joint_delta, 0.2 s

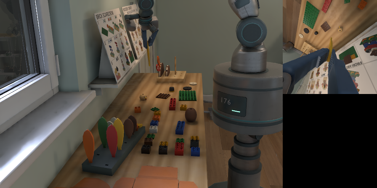R joints 57 19 114 -35 47 88, 218 -473 309, -30 -31 -90, 84 -53 -10, 5. Torso joints 193. Base. Camera 1299 702 569, -63 -71 -31, -74 67 -4

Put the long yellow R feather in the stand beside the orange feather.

R558510484468495512495
